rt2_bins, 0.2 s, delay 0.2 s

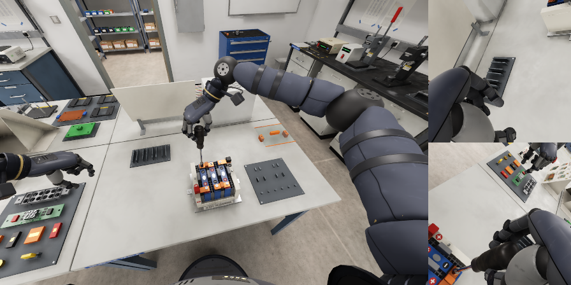R 509 27 304, 0 -1 -100, -35 94 -1, 25, tips 14 26 124, 25 64 126, 5 67 125, -10 40 59, -21 40 54. L 390 399 243, 0 0 -100, -82 58 0, 19, tips 15 -23 125, 16 -70 125, 6 -43 74, -10 -40 66, -21 -39 59. Base. Camera 129 -5 679, 67 -4 -74, -5 -100 0

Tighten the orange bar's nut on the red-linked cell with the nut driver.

0 128 128 127 129 129 70 229 128 128 128 128 128 128 128 128 128 128 129 127 128 129 127 128 128 128 128 128 128 206 128 128 128 128 128 128 128 128 128 128 128 128 128 128 128 128 128 128
